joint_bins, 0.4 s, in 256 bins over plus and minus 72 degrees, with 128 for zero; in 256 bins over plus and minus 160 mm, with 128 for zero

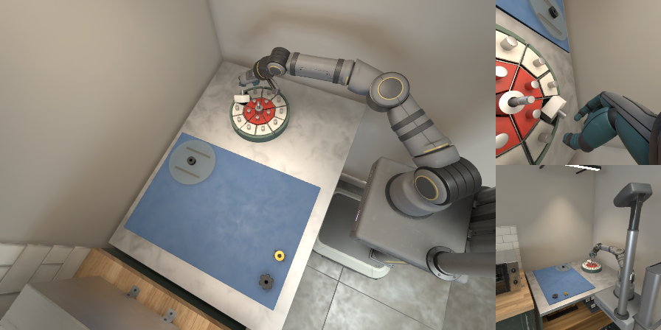R joints 44 74 70 51 -72 42 -28, 699 -188 114, 19 -38 -91, 90 43 1, 15, tips 13 20 104, 13 59 105, 5 37 62. Torso joints 581. Base. Camera 369 341 855, 24 -28 -93, -90 -43 -10

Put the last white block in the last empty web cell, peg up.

129 127 128 130 128 128 128 49 128 128 128 128 128 128 128 128 128 128 150 145 128
